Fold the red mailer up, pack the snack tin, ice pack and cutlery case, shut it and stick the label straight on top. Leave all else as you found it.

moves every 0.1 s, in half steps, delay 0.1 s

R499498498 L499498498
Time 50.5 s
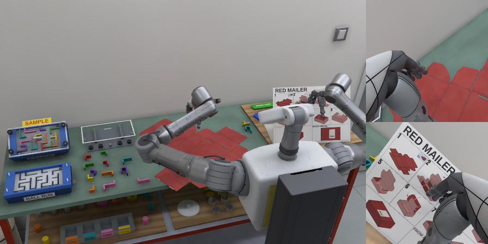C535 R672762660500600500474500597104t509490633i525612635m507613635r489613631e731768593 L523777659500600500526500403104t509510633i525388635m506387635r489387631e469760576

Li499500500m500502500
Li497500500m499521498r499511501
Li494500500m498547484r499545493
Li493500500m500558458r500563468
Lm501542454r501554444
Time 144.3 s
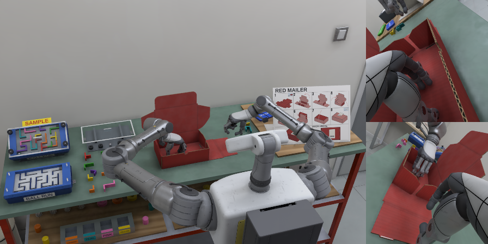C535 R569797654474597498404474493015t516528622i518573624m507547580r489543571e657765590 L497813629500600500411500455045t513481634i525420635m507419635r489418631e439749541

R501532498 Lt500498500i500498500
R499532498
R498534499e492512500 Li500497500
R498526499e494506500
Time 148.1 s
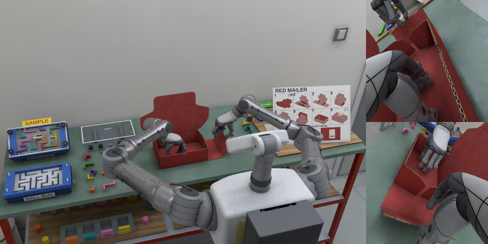C535 R555799650495600500400495492015t516529621i517574624m507547580r489543571e645760596 L496813629500600500411500455045t513481634i525421635m506420635r489418631e439749541

R573514521498500514500t500498501
R573546521499500518500t498490503
R546578513499500525500t498488503 Li500493500
R517586505497500524500 Lt500497500
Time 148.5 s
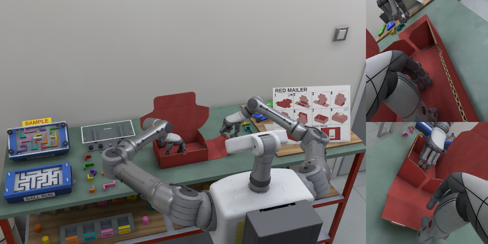C535 R567803654485599499401485492008t517536620i517574624m507547580r489543571e654764592 L496813629500600500411500455046t513480634i525419636m506419635r489418631e439750540

R504556501498500514500t499496501
hold
Li500498500m500499500
Lt501493499i500503500m500501500
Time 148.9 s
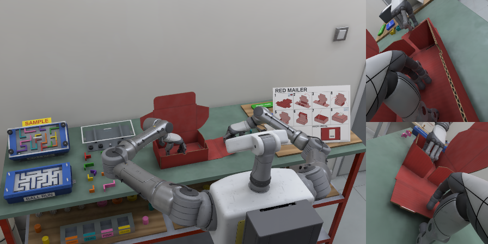C535 R569814655474596498404474492016t516528622i517574624m507547580r489543571e655773589 L496813629500600500411500455048t513481634i525415635m506419635r489418631e439749540

R493500496500500500500 Lt501489498i500506499m500503499
R471498492499500504500 Lt501486498i500507499
R454494487499500510500 Lt501488499
R464480488500500523500 L497512495t500492499
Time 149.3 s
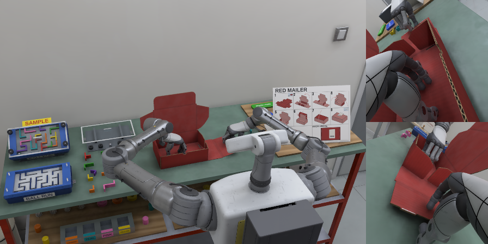C535 R567814654473596498404473492016t516528622i517574624m507547580r489543571e654774589 L497813629500600500411500455041t514476633i525417635m506421634r489418631e439750541

R480466490497500530500 Lt500497500m500499501
R479462492497500530500 Lt499500501i500501501
R470462489497500524500e490510497 Lt499502501i500500501m500498501
R464456487499500512500 Lt499503501
